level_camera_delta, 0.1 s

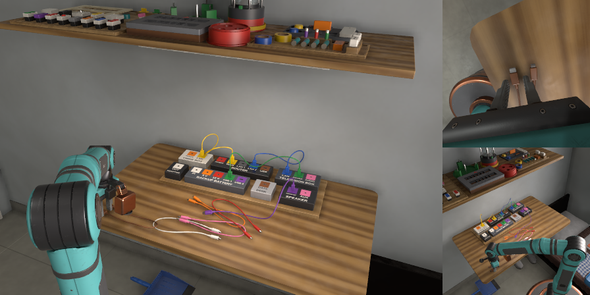R -413 849 1083, -9 99 5, 52 0 85, 30. Base. Camera 864, 0 48 88, 100 -1 0

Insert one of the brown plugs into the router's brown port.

R500500500500500500470 B500500500
